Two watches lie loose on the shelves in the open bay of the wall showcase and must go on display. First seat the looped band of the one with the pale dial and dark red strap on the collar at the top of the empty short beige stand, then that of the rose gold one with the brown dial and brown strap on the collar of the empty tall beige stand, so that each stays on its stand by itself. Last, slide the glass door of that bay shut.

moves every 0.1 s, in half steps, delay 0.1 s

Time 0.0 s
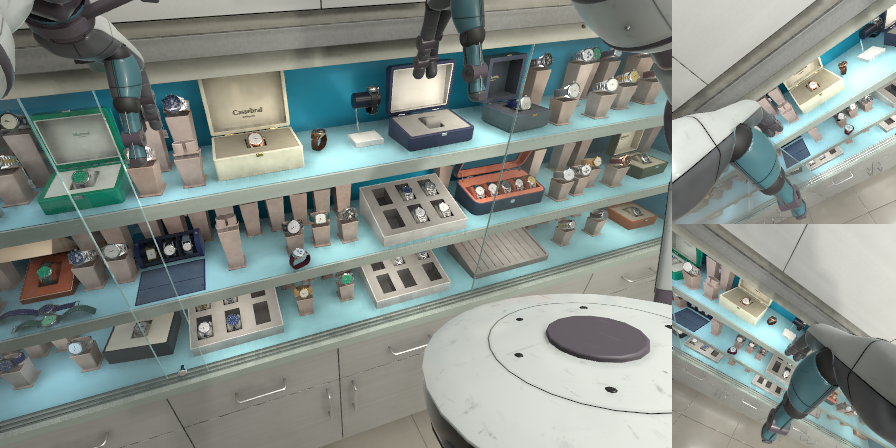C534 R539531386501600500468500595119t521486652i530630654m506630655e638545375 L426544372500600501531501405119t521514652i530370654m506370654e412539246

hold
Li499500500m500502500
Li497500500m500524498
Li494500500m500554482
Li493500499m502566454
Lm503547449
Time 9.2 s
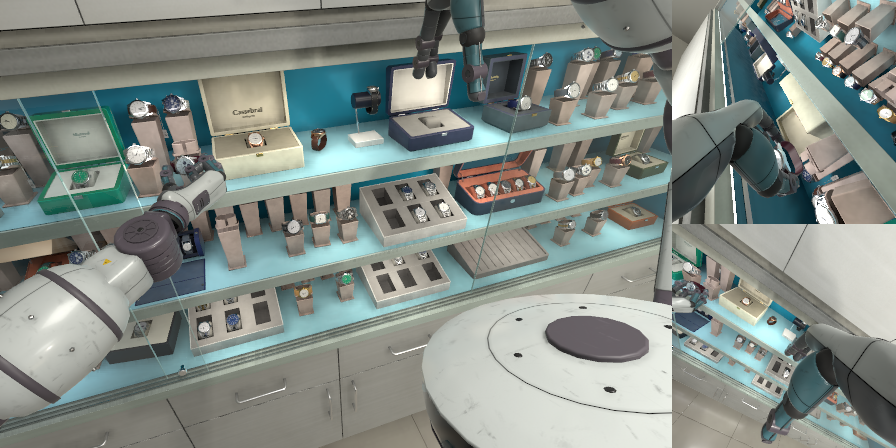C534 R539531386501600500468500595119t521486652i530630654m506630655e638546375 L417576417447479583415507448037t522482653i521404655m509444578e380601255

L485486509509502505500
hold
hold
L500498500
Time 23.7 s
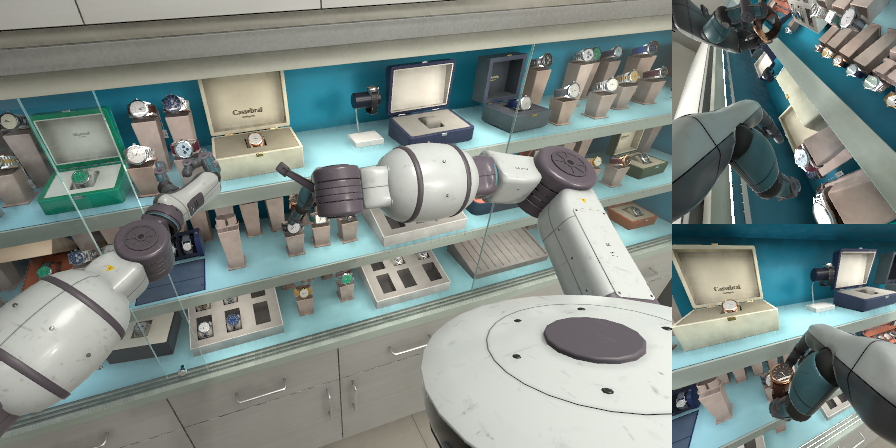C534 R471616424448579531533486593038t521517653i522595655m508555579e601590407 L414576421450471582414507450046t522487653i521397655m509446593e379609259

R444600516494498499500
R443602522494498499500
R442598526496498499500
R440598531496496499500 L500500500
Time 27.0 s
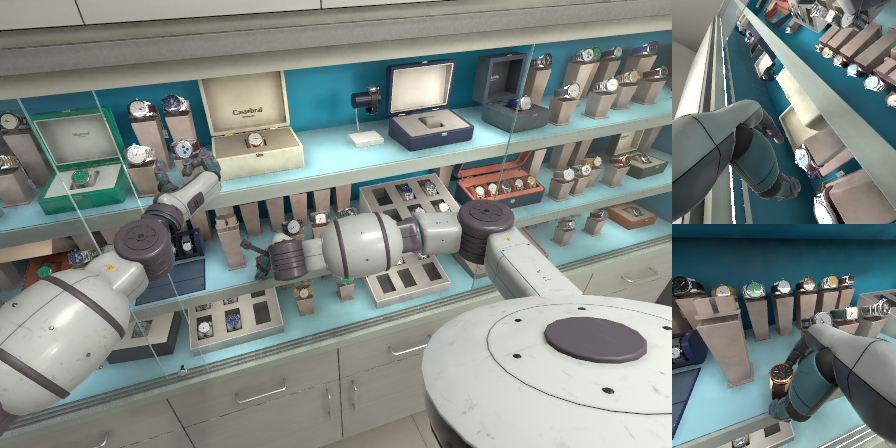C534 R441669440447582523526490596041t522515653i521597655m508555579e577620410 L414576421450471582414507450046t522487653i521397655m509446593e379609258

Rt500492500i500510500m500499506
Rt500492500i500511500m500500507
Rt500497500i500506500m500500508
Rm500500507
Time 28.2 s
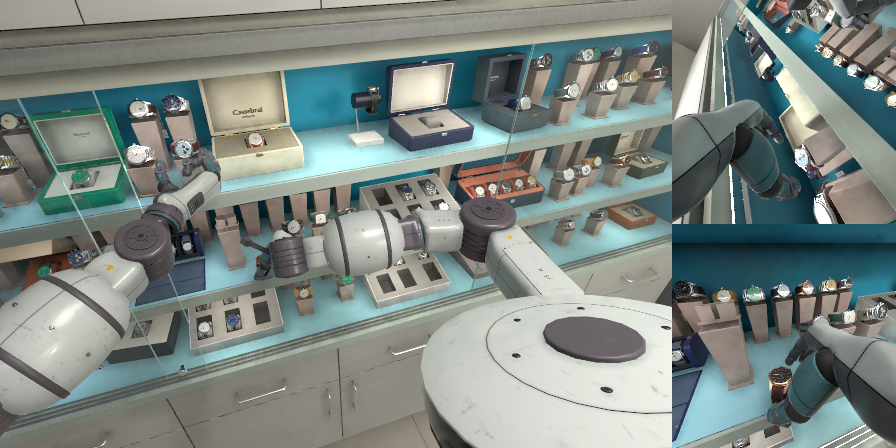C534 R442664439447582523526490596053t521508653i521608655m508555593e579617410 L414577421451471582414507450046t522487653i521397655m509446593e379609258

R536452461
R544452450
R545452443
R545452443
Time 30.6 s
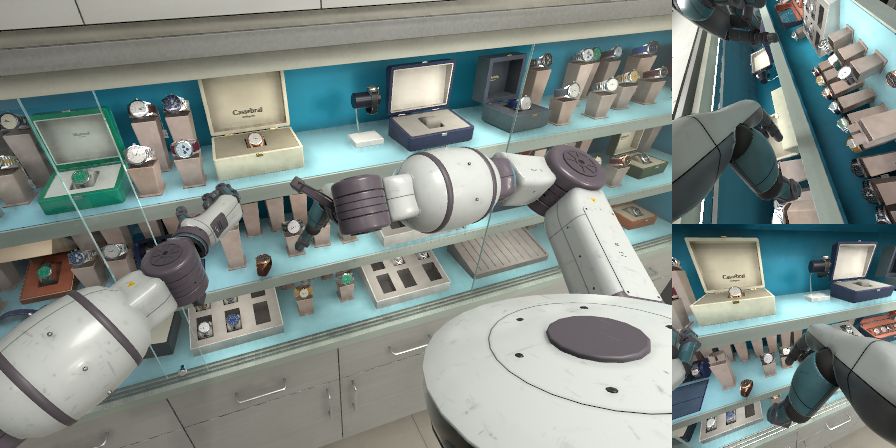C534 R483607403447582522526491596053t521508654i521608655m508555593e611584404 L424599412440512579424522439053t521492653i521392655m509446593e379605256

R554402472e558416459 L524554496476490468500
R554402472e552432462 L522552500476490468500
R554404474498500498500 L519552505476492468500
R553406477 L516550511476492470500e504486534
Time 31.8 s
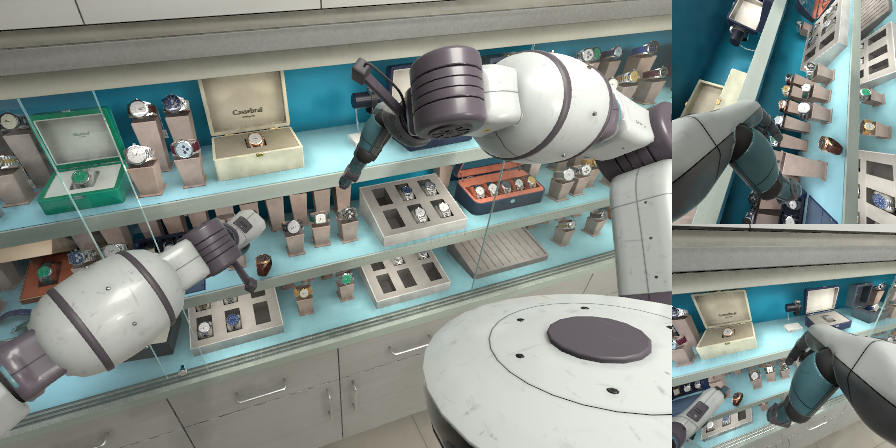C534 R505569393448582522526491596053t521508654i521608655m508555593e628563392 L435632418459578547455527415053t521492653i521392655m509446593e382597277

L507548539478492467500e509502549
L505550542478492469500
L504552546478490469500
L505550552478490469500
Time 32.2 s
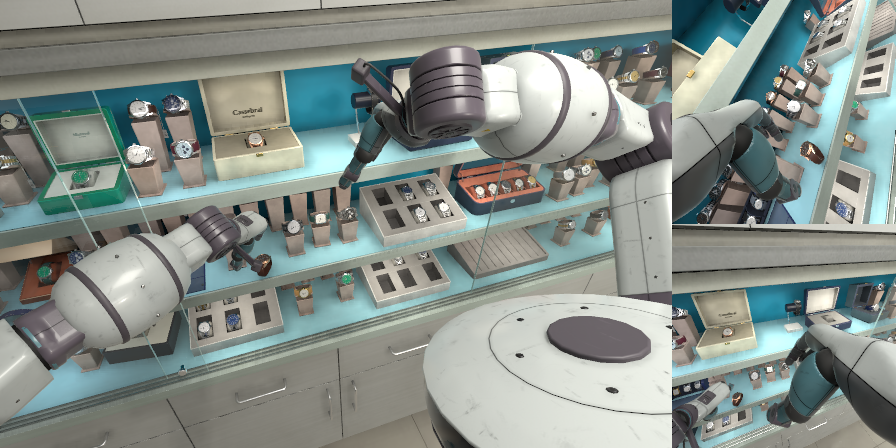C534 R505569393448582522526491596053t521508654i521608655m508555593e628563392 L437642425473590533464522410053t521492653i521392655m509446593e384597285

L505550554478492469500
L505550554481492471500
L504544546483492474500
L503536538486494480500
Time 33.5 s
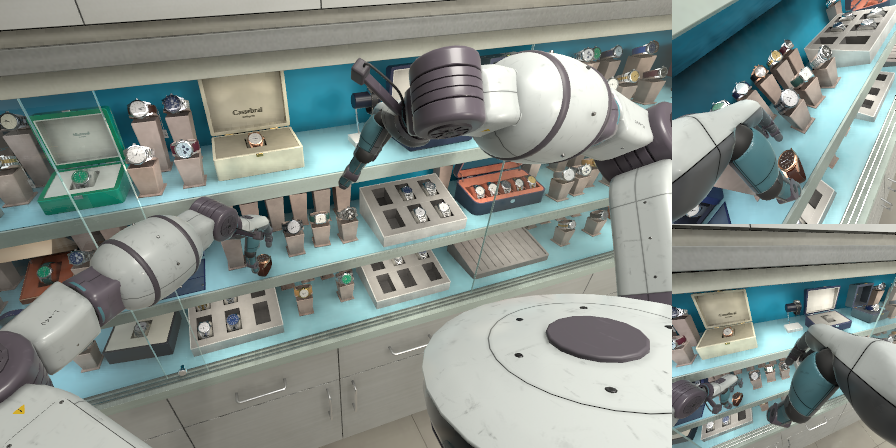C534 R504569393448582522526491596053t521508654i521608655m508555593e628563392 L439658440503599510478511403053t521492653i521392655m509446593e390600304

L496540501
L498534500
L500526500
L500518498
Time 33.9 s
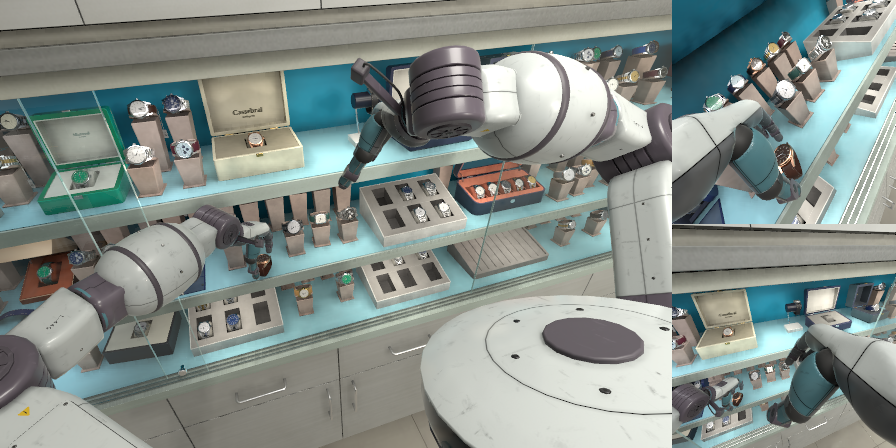C534 R504569393448582522526491596053t521508654i521608655m508555593e628564392 L439664441502599510479510403053t521492653i521392655m509446593e389602305

hold
L500502500
hold
hold
Lt500495500i500503500
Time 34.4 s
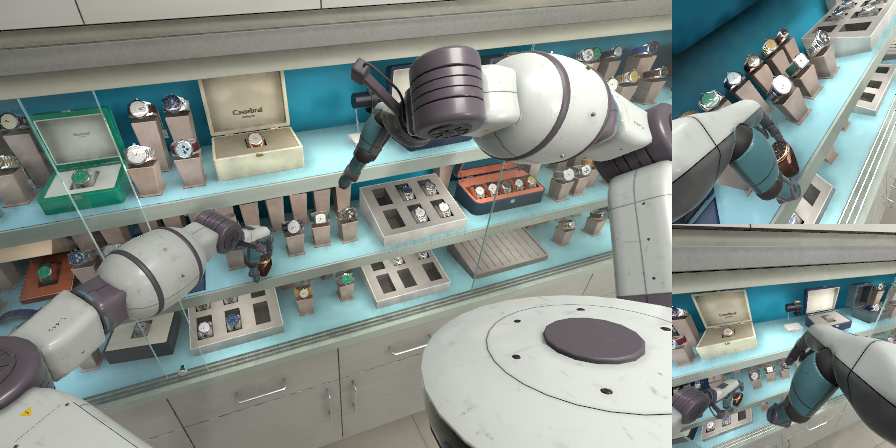C534 R504569393448582522526491596053t521508654i521608655m508555593e628564392 L439666440502599510479510403053t521492653i521392655m509446593e389603305

Lt500494500i500504500
Li500504500
Lt500495500i500504500
Lt500496500i500504500
Lt500496500i500505500
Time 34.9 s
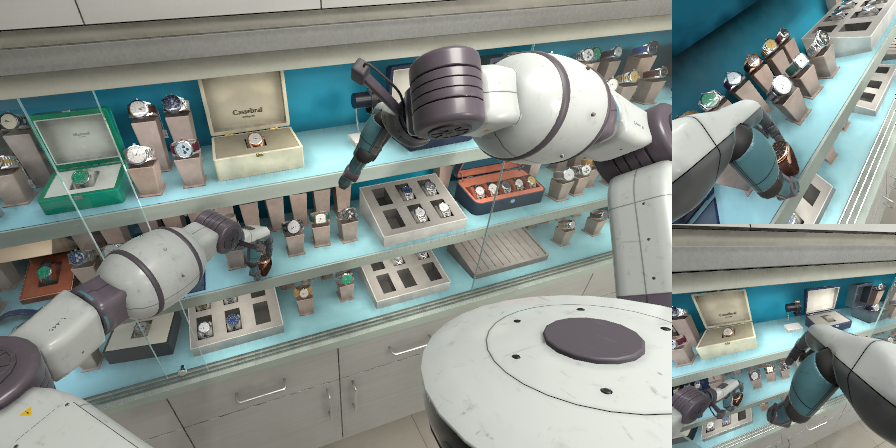C534 R504569393448582522526491596053t521508654i521608655m508555593e628564392 L439666440502599510479510403043t521485653i521397655m509446593e389603305

Lt500496500i500505500
Lt500496500i500505500
Lt500501500i500501500
Lt500495500i501506500m500500499
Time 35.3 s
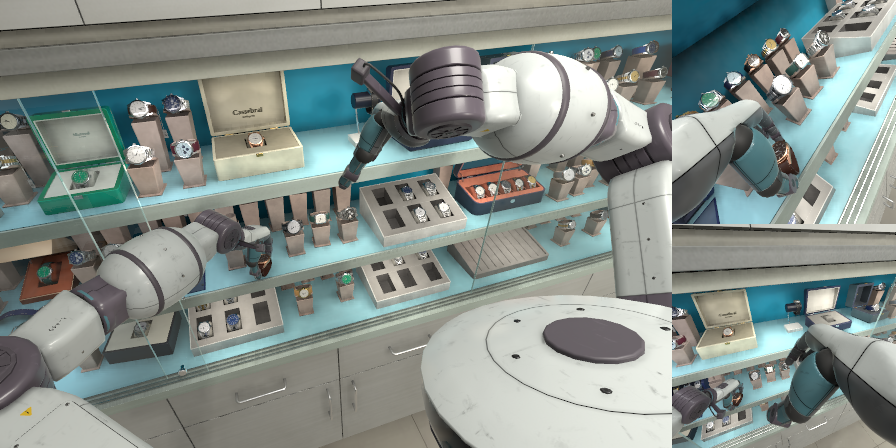C534 R504569393448582522526491596053t521508654i521608655m508555593e628564392 L439666440502599510479510403038t521482653i521401655m509446593e389603305

Lt501488499i502512499m500500496
Lt501483498i502516498
Lm500500496
Lt501482497i502517497m500500496
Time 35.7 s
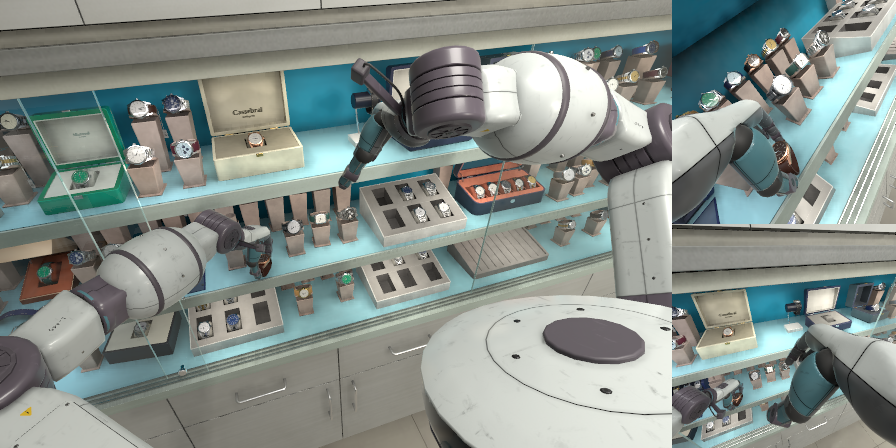C534 R504569393448582522526491596053t521508654i521608655m508555593e628564392 L439666440502599510479510403036t521481653i522403655m509446588e389603305

L500494498500502500500m500500496
L501482496503504504500m500500496
L499470492510508508500i502517498m500500496
L496470489515512516500
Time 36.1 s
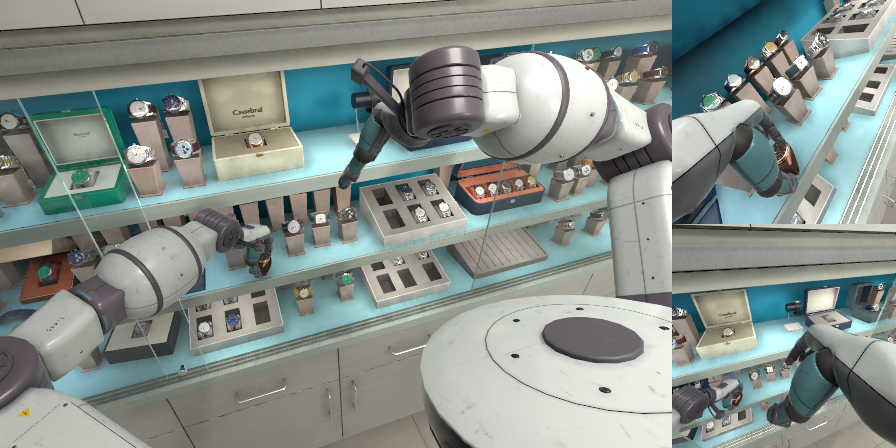C534 R504569393448582522526491596053t521508654i521608655m508555593e628564392 L439664440500599512477511403036t521481653i522403654m509445584e389602304

L493472485520516521500t502483498m500500496
L493472485523518526500e486500466
L489474484523520526500e485506462
L489474484523520526500m500499499
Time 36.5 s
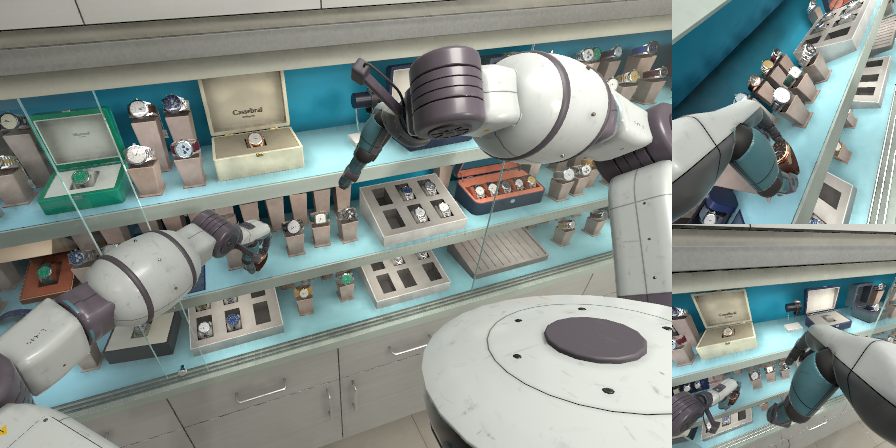C534 R504568393448582522526491596053t521508654i521608655m508555593e628563392 L437657438485595528462521410036t522481653i522403655m509445579e386601297

L489476484523520526500
L491472485523520526500
L491474485523520526500
L491474485523520526500
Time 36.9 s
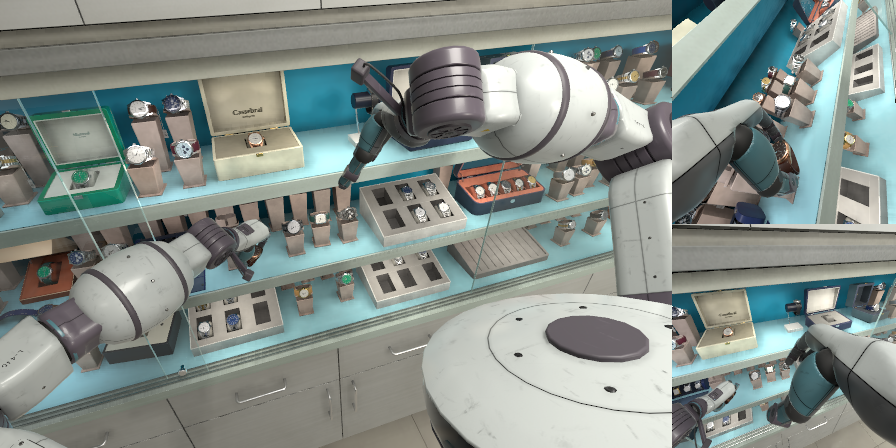C534 R504569393448582522526491596053t521508654i521608655m508555593e628563392 L434652436475587543448526419037t522481653i522403655m509445579e384602291

L489474484523520526500
L487474484523522526500e489516461
L487476484523522526500
L487478486523520526500
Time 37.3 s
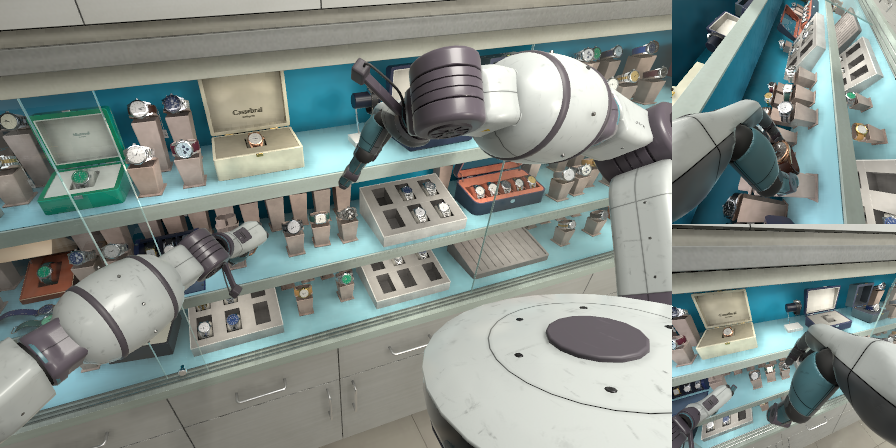C534 R504569393448582522526491596053t521508654i521608655m508555593e628564392 L431646433467571563430526433037t522481653i522403655m509445579e382605281

L489474486525520524500
L487476486525520524500
L487476486523520526500
L485478486523520526500
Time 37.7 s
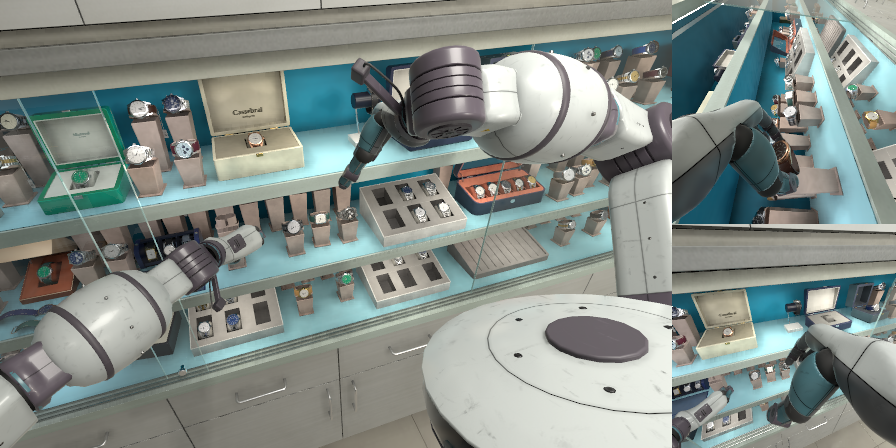C534 R504569393448582522526491596053t521508654i521608655m508555593e628563392 L429641431465555576419524446037t522481653i522403655m509445579e380606275

L485476486523520526500
L485478486523520526500
L486474488523520526500
L486478488523520526500
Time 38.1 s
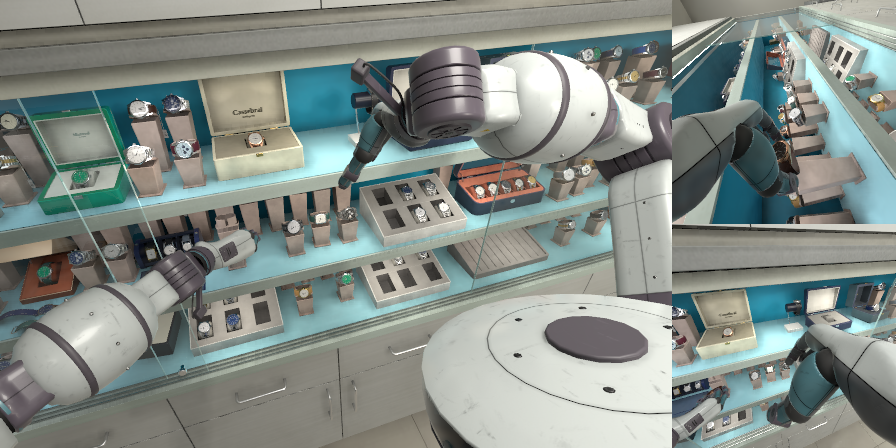C534 R504569393448582522526491596053t521508654i521608655m508555593e628564392 L427635428469533589408513463037t522481653i522403655m509444579e379606266

L486478488523520524500
L488482490518516521500
L489486494513512516500
L493492497508508511500
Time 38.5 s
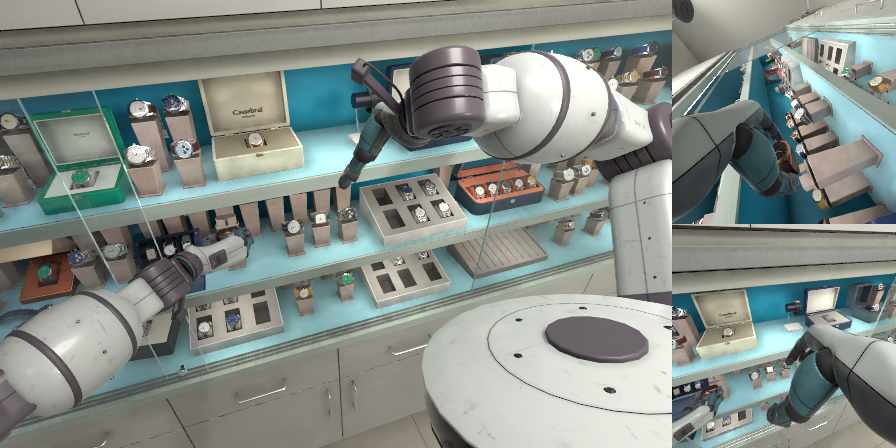C534 R504569393448582522526491596053t521508654i521608655m508555593e628564392 L424631427475518595404504474037t522481653i522403655m509444579e380602263

L498496498
hold
L500500500500500500500
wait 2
L495492515
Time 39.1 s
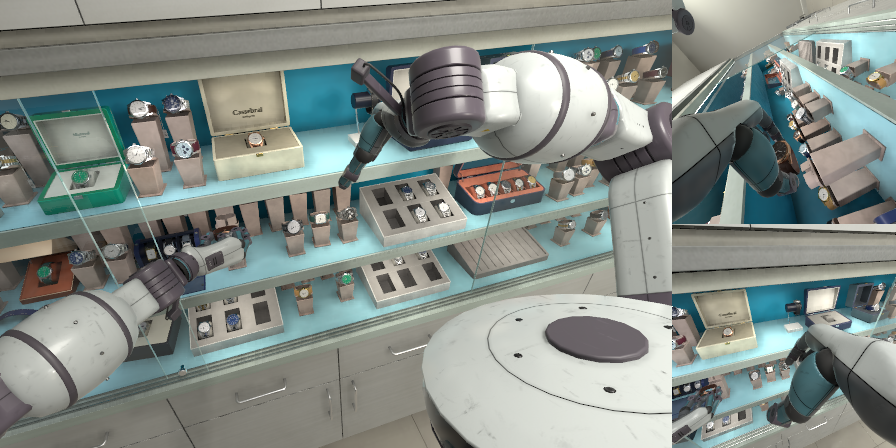C534 R504569393448582522526491596053t521508654i521608655m508555593e628563392 L424630426477514596403501477037t522481653i522403655m509444579e380601262

L487484533502502502500
L484480549
L483484552
L485490551
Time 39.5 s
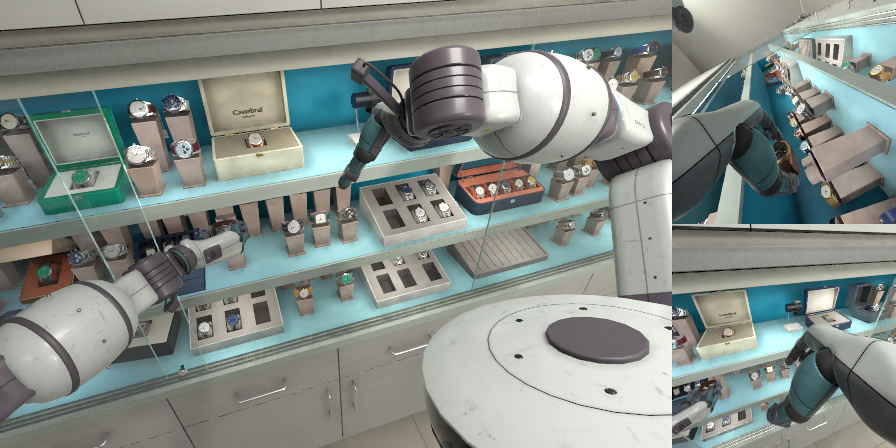C534 R504569393448582522526491596053t521508654i521608655m508555593e628563392 L422627432478513597402501478037t522481653i522403655m509444579e381597267

L484500546
L485506541
L485506539502500502500
L487508541
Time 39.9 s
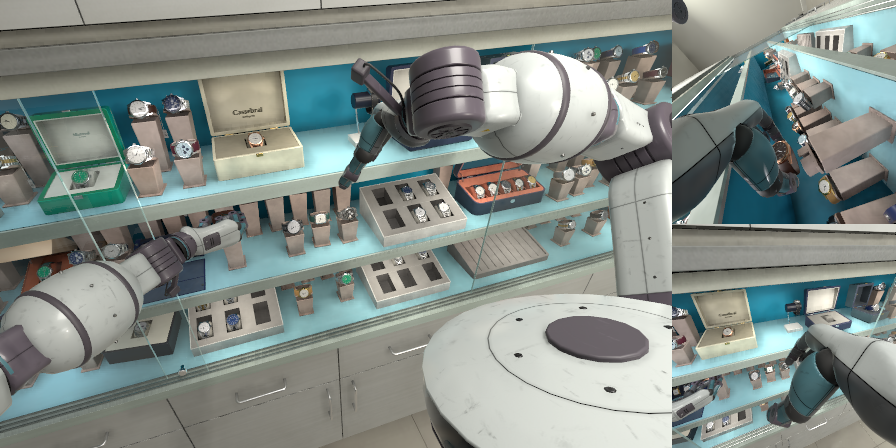C534 R504569393448582522526491596053t521508654i521608655m508555593e628563392 L418627442478513597402501478037t522481653i522403655m509444579e383594278

L486510539
L493506530
L495502517
hold
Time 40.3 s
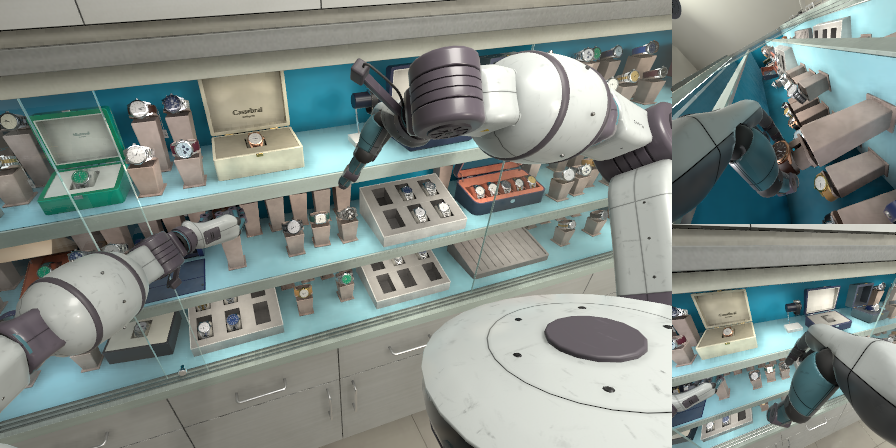C534 R504569393448582522526491596053t521508654i521608655m508555593e628563392 L416628449478512597402501478037t522481653i522403655m509444579e384594284

L498500500
L500504498
L500508500
L502512500
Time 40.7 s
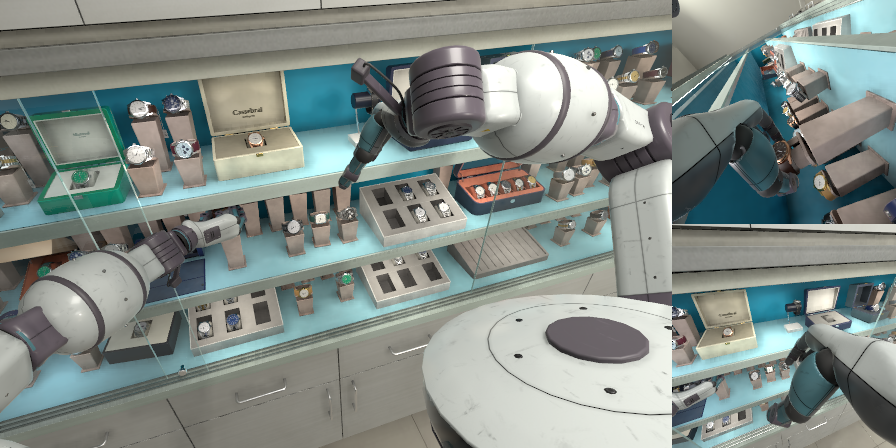C534 R504569393448582522526491596053t521508654i521608655m508555593e628563392 L416629450478512597402500478037t522481653i522403655m509444579e384595284

L502512500
L500512498
L499514496
L501518496
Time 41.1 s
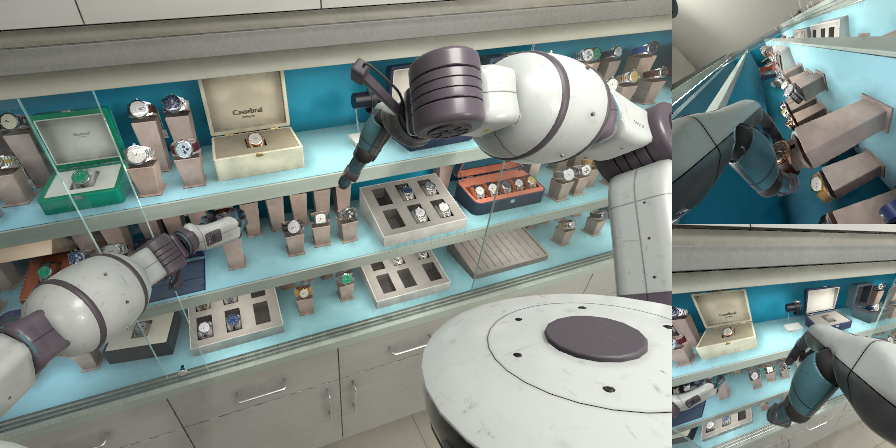C534 R504569393448582522526491596053t521508654i521608655m508555593e628563392 L416631450478512597402500478037t522481653i522403655m509444579e384597284

L502518498
L500514500
L500512498
L500506498
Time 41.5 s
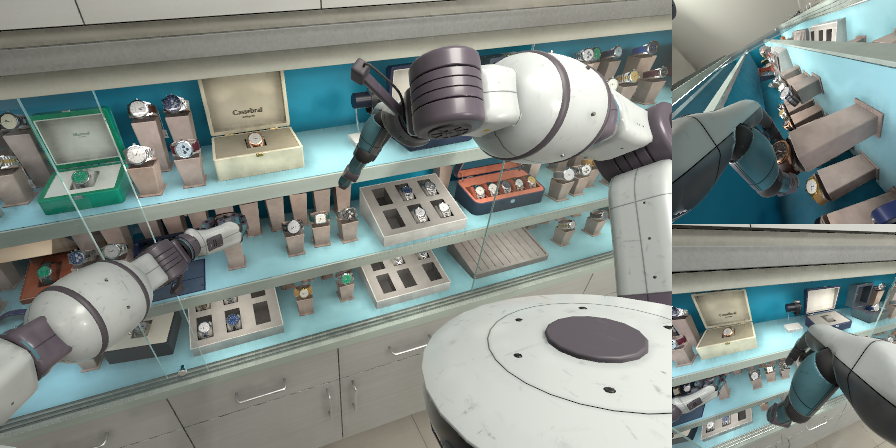C534 R504569393448582522526491596053t521508654i521608655m508555593e628563392 L416634449478512597402500478037t522481653i522403655m509444579e383599284

hold
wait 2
L500502500t500487499i502513499
Lt500496500i501504500
Lt500501500i500499500
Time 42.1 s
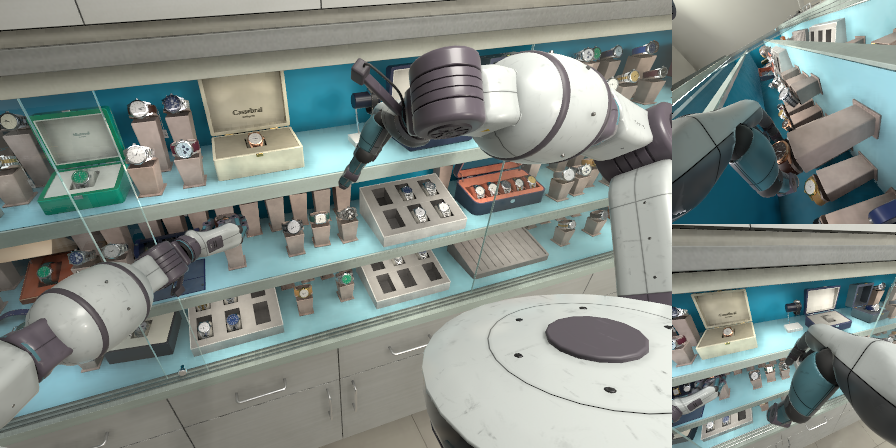C534 R504569393448582522526491596053t521508654i521608655m508555593e628563392 L416635449478512597402501478037t522482653i521403655m509444579e383600283

hold
Lt500501500
Li500499500
Lt500503500i500497500
Lt500506500i500493500m500501504
Lt500505500i500495500m500502508
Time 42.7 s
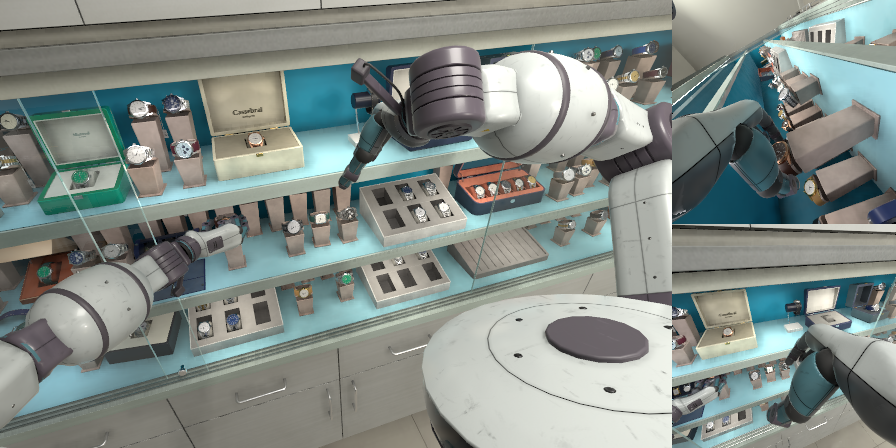C534 R504569393448582522526491596053t521508654i521608655m508555593e628563392 L416635449478512597402500478044t522486653i521398655m509445580e383600283

Li500498500m500502509
L502500498m500500508
L506500487m500499506
L509498470
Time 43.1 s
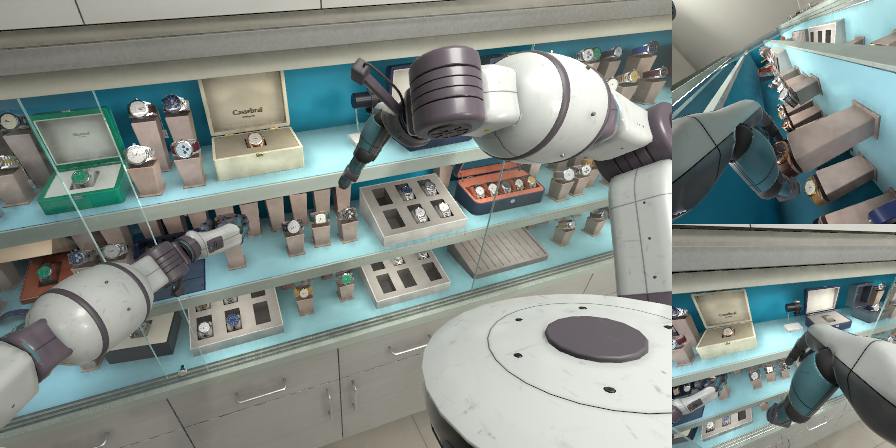C534 R504569393448582522526491596053t521508654i521608655m508555593e628563392 L417635449478512597402500478047t522489653i521396655m509446590e383600283

L514496453
L519494444m500500501
L522494439
L520494442
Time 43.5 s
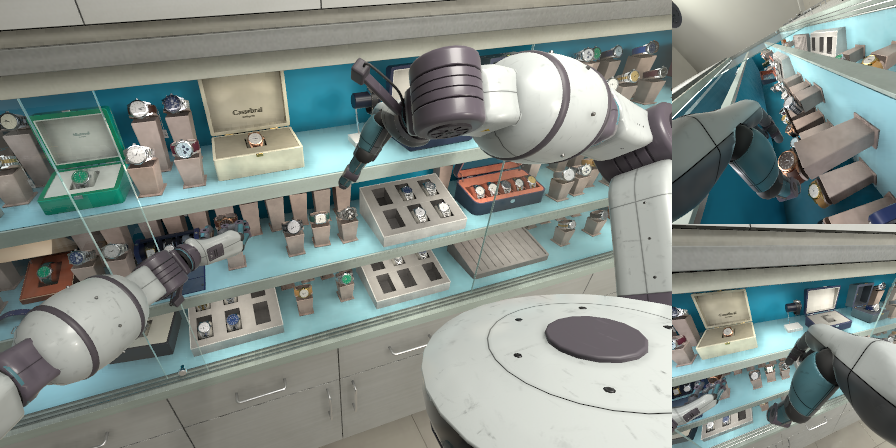C534 R504569393448582522526491596053t521508654i521608655m508555593e628564392 L420634438478512597403500478047t522489653i521396655m509446592e381603273

L516496453
L512498465
L507500483
L503502493
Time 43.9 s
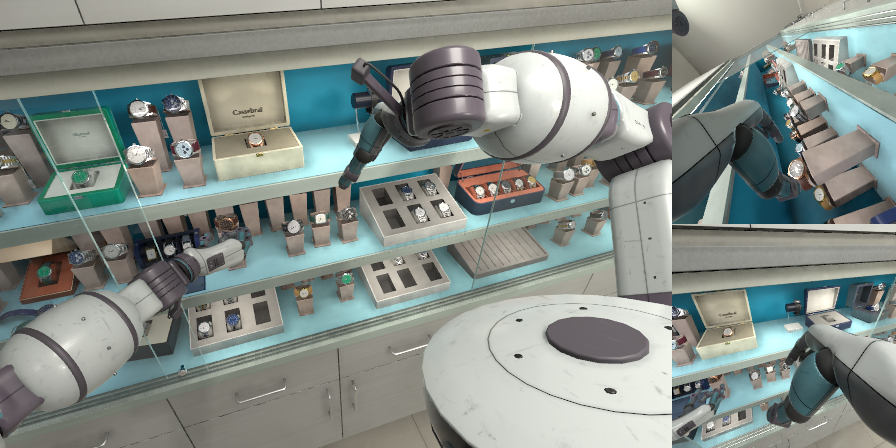C534 R504569393448582522526491596053t521508654i521608655m508555593e628564392 L423633430478512597403500478047t522489653i521396655m509446593e380604266

hold
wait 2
Li501499500m500500501
Lt499506501i502492501m499499514
Lt499515501i505483501m498487539
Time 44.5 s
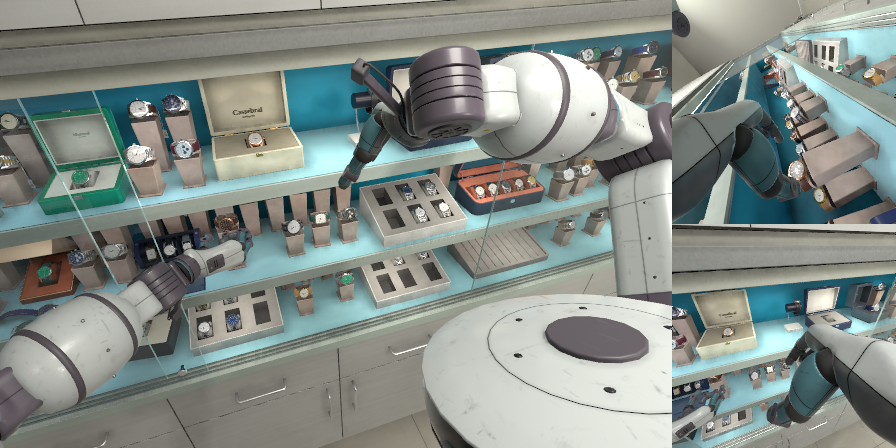C534 R504569393448582522526491596053t521508654i521608655m508555593e628563392 L423634430478512597402500478050t522490654i522393655m508446597e380604265

Lt500519499i506482500m497452555
Lt500518498i506485498m498429544
Li504492498m499440520
Lm500471503
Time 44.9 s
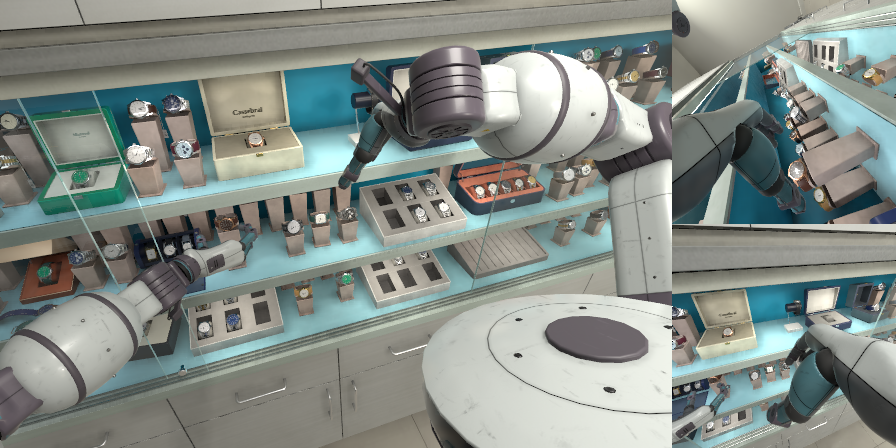C534 R504569393448582522526491596053t521508654i521608655m508555593e628563392 L423634430478512597402500478116t521513652i529372654m505380655e380604265

Lm500490499
hold
hold
hold
L500502498t500496501i500499500
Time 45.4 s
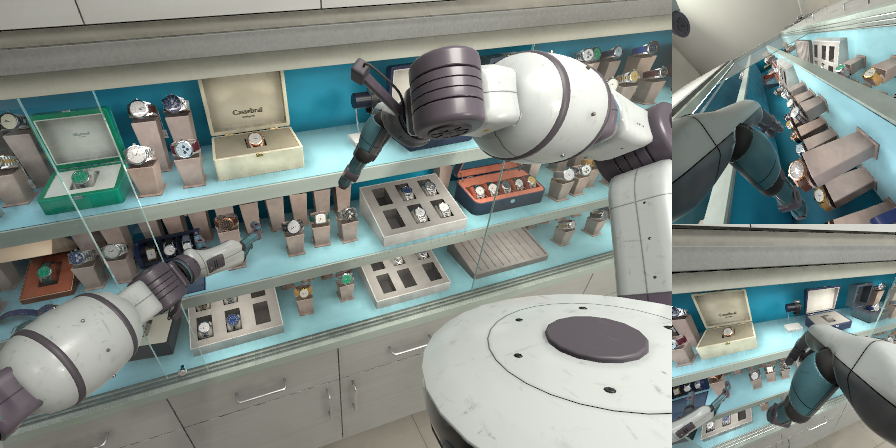C534 R504569393448582522526491596053t521508654i521608655m508555593e628563392 L423634430478512597402500478119t521514652i530373654m505370654e380604265

L493514485498500500500t500492501i500503500m500504500
L485530472t500490501i500507500m500507500
L480542457496500501500t500489500i500509500m500510500
L479550449496500501500t500490500i500509500m500511500
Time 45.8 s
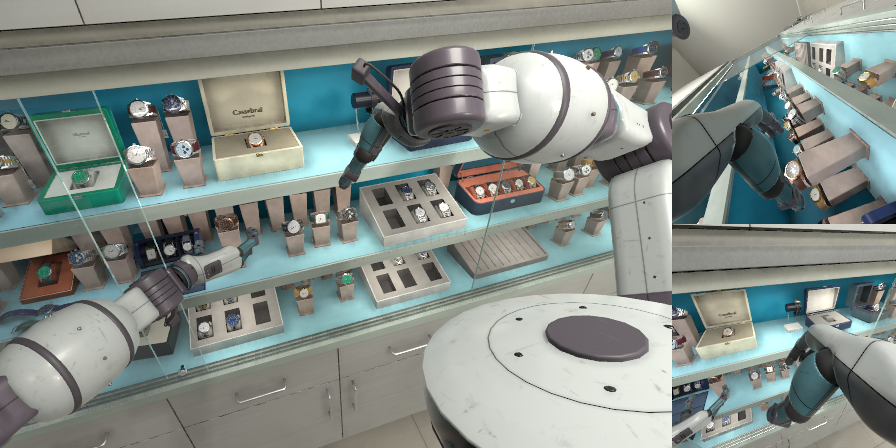C534 R505569393448582522526491596053t521508654i521608655m508555593e628564392 L420639425478513597402500478103t521502653i530380655m505377654e379605261

L482548446494498501500t500489500i500510500m500511500
L484552446494498501500t500489500i500510500m500511500
L486548446494498501500t500489500i500510500m500510500
L482552444492496499500t500489500i500510500m500511500
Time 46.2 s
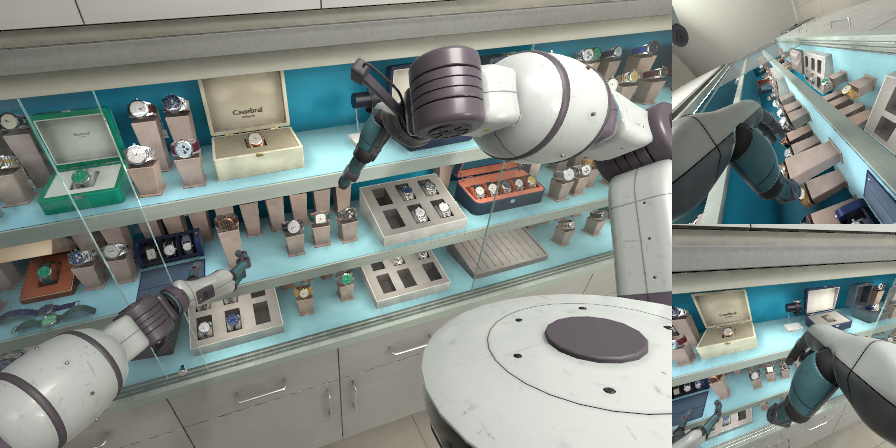C534 R504569393448582522526491596053t521508654i521608655m508555593e628564392 L417649414477516596403498477076t521489653i529393655m506391654e379609250

L482548446492494499500t500489500i500511500m500511500
L479550447492494499500t500491500i500511500m500511500
L475554450492494499500t500492500i500511500m500511500
L472554454493496497500t500499500i500505500m500505500
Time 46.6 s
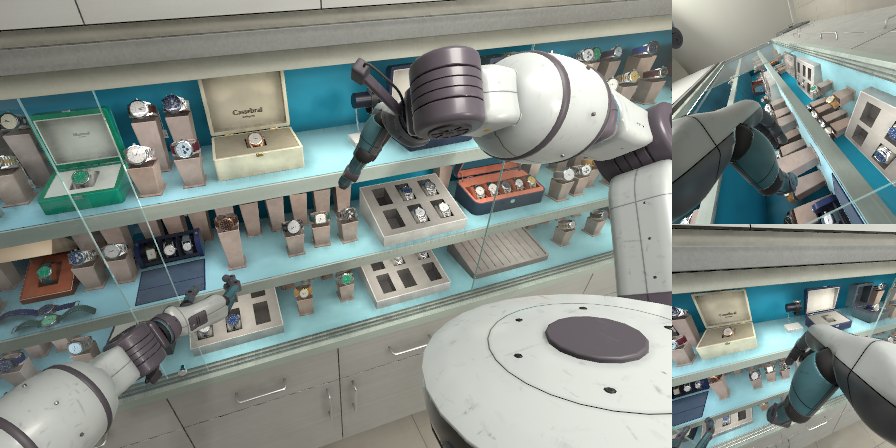C534 R504569393448582522526491596053t521508654i521608655m508555593e628564392 L413658405474521594404498474053t521478653i529405655m506404654e380612243

L468556459495496497500t500498500i500504500m500505500
L465556461496496499500t500498500
L461558464496496499500t500499500i500502500m500501500
L462556468496496499500t501493499i500506499m500503499
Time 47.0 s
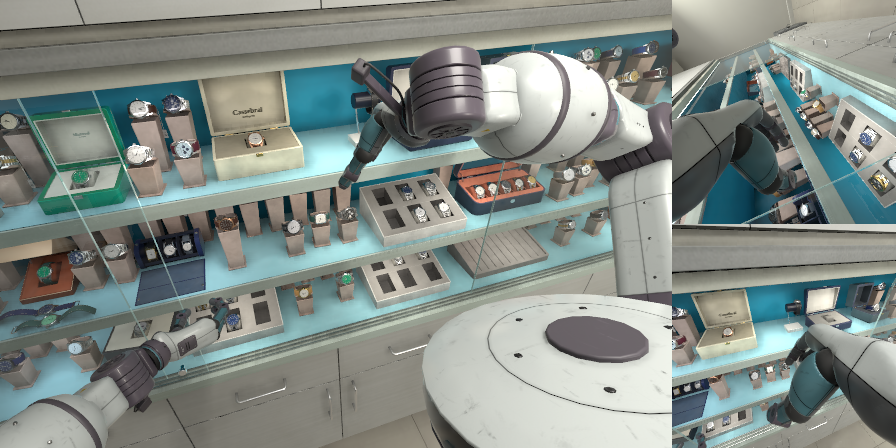C534 R504569393448582522526491596053t521508654i521608655m508555593e628564392 L407669396472524593404498471044t521475653i529410655m506410654e381617234

L462562470t500498500i501500500m500501500e506562466
L465562474498498498500t500496500i500502500m500502500e509564470
L463570474t500502500i500497500m500499500e510554476
L464564478500498498500i500498500m500499500e507540484
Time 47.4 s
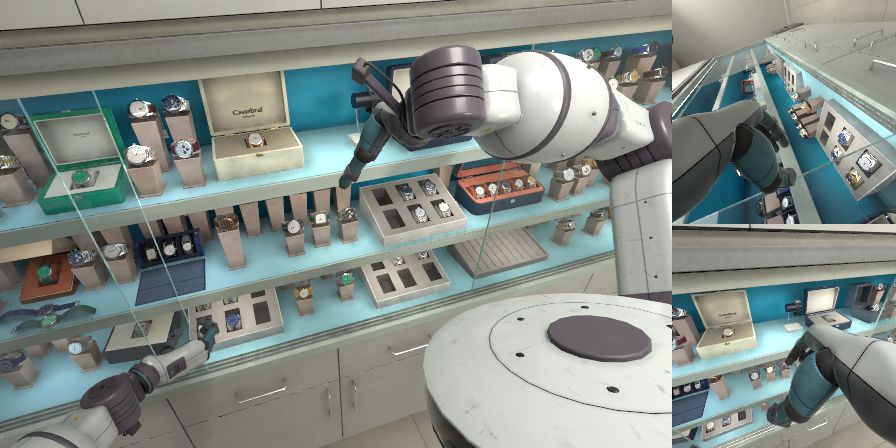C534 R505569393448582522526491596053t521508654i521608655m508555593e628563392 L400681391471526592405499470038t522471653i530413654m506412654e382628227

L464562480500498498500t500502500e508538486
L466568480e508542488
L467566483e508544490
L469572483e509548494
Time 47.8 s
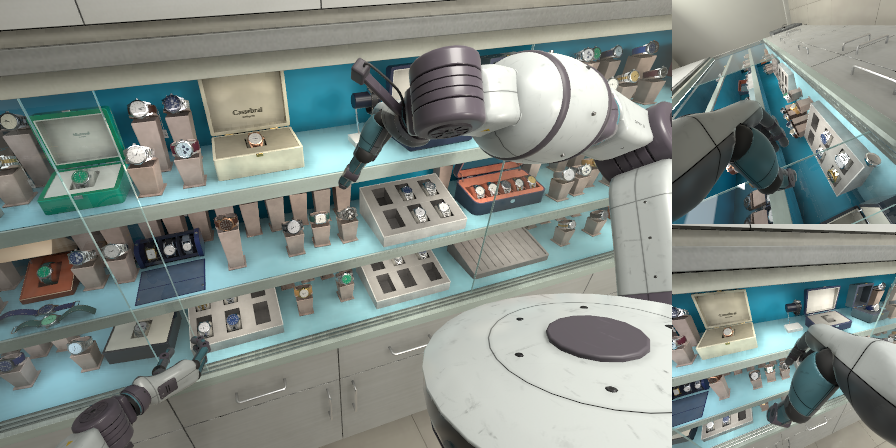C534 R505569393448582522526491596053t521508654i521608655m508555593e628563392 L393695387471526592405500469042t522473653i530411654m506411654e384637224

L469570487e510550498
L471572487500498498500e512554498
L474572490e513556502
L476572490500498500500
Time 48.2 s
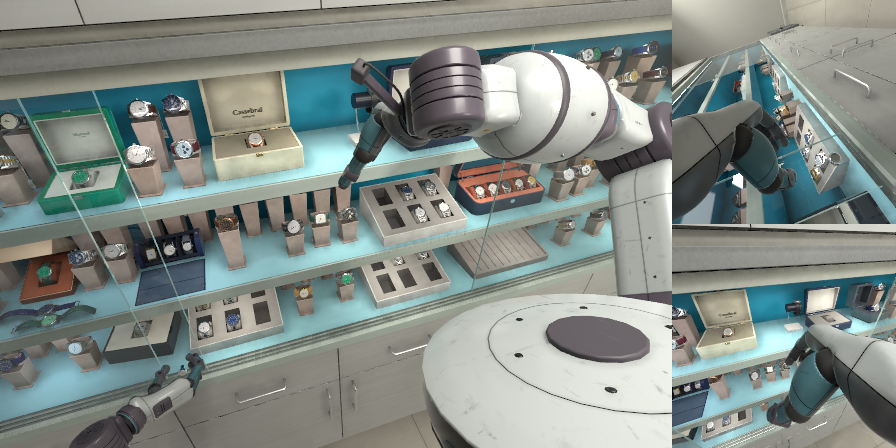C534 R504569393448582522526491596053t521508654i521608655m508555593e628563392 L386711384470527592405501469042t521473653i530411654m506411654e387650223

L479566494
L483560495
L487542496
L491524497
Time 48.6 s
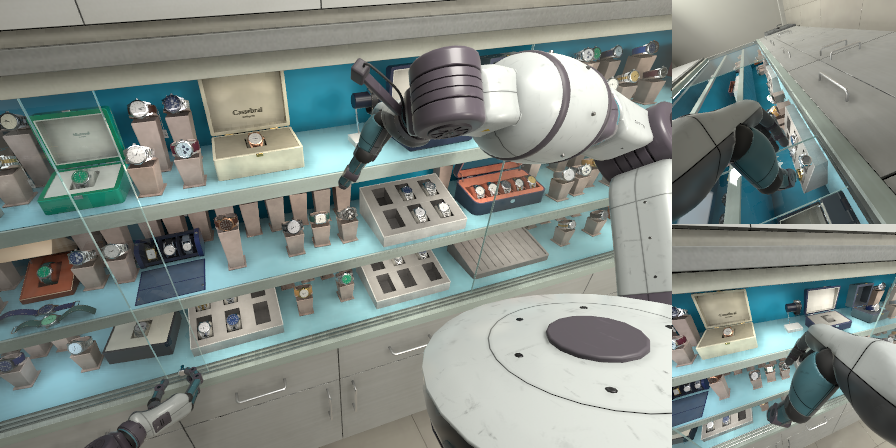C534 R504569393448582522526491596053t521508654i521608655m508555593e628563392 L383723383470526592405500469042t521473653i530411654m506411654e389659224

hold
hold
hold
hold
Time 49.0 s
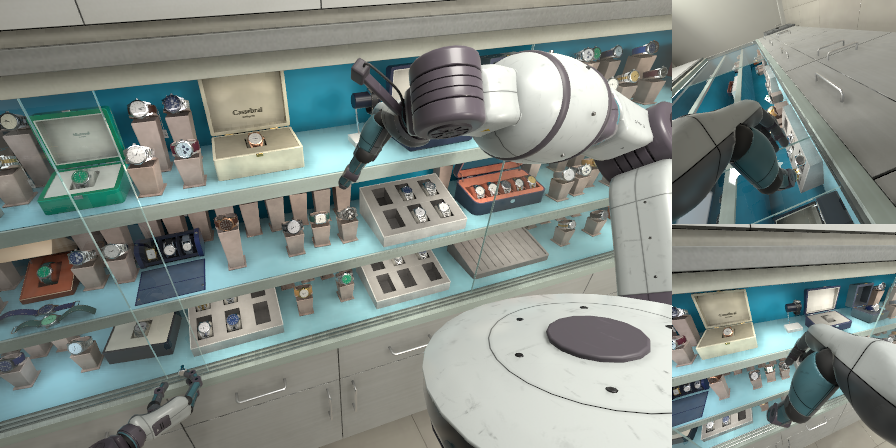C534 R504569393448582522526491596053t521508654i521608655m508555593e628563392 L382724383470526592405500469042t521473653i530411654m506411654e389660224

L500502500
hold
L500502502
L498508513
L494518525
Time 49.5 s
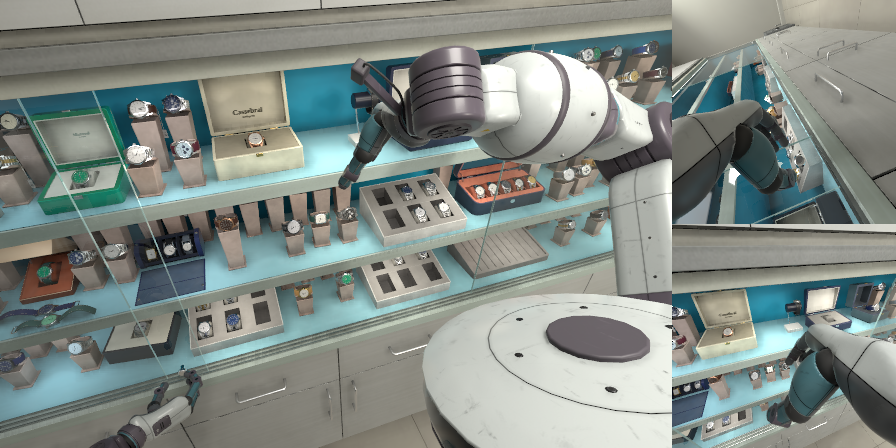C534 R504569393448582522526491596053t521508654i521608655m508555593e628563392 L382724383470526592405500469042t521473653i530411654m506411654e389661225

L490526536
L488528539
L488522539
L490514536
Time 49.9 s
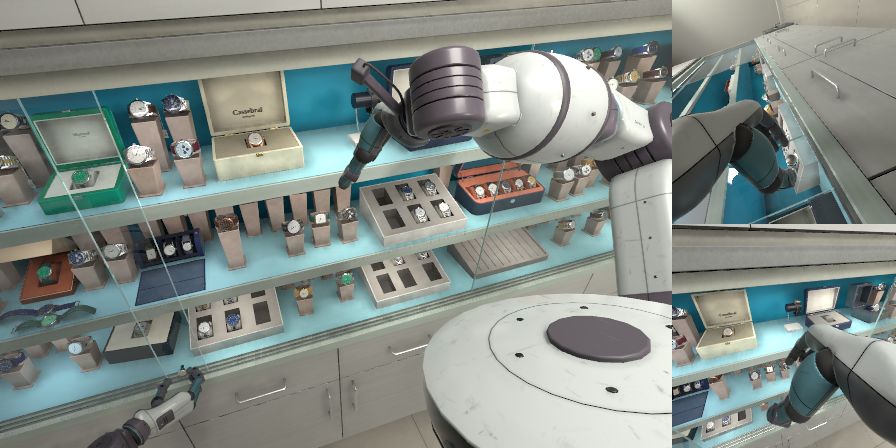C534 R504569393448582522526491596053t521508654i521608655m508555593e628563392 L381729390470526592405500469042t521473653i530411654m506411654e390668232

L493508528
L495506515
L497502507
hold
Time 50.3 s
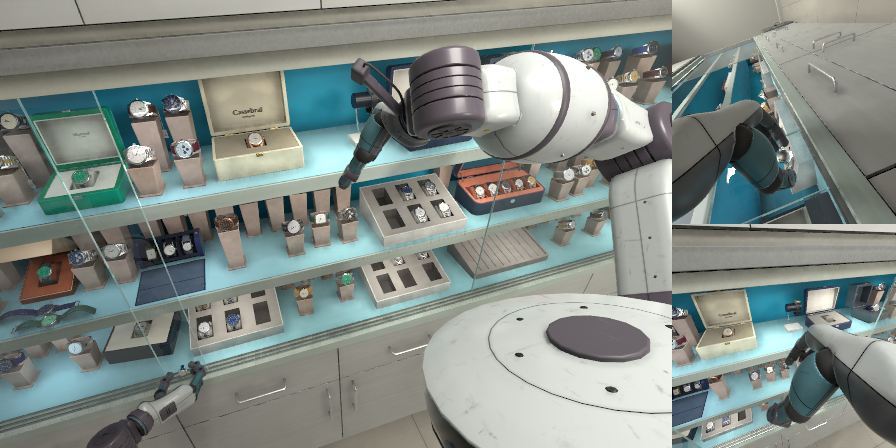C534 R504569393448582522526491596053t521508654i521608655m508555593e628563392 L379731395470526592405500469042t521473653i530411654m506411654e390670236

hold
hold
Lt500497500i500503500m500503500
Lt500495500i500504500m500504500
Li500504500m500504500
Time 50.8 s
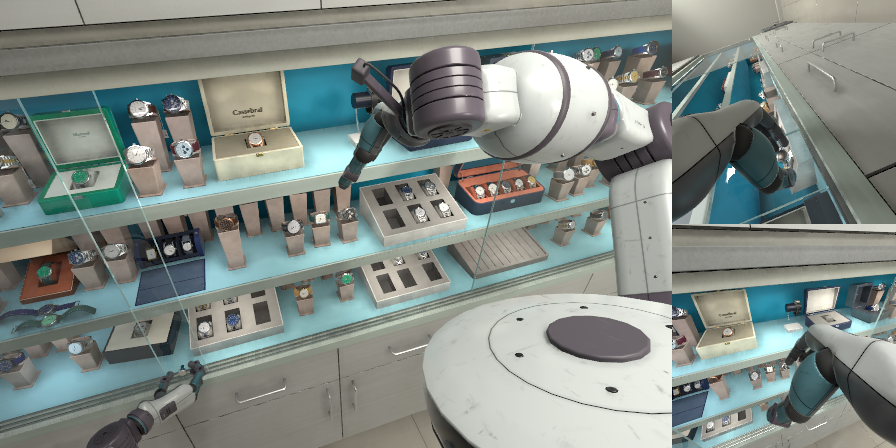C534 R504569393448582522526491596053t521508654i521608655m508555593e628563392 L379731395470526592405500469037t522471653i530413654m506413654e390670236

Lt500496500i500504500m500504500
Lt500497500i500504500m500504500
Lt500497500i500504500m500504500
Lt500497500i500504500m500504500
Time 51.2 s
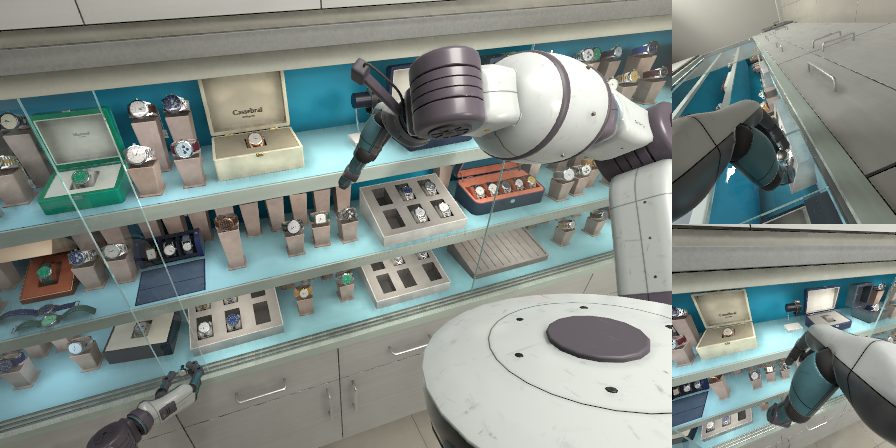C534 R504569393448582522526491596053t521508654i521608655m508555593e628563392 L379731395470526592405500469029t522467653i530418654m506417654e390670236

Lt500497500i500504500m500504500
Lt500497500i500504500m500504500
Lt499496500i500499500m500505500
Lt499496500i500499500m500505500
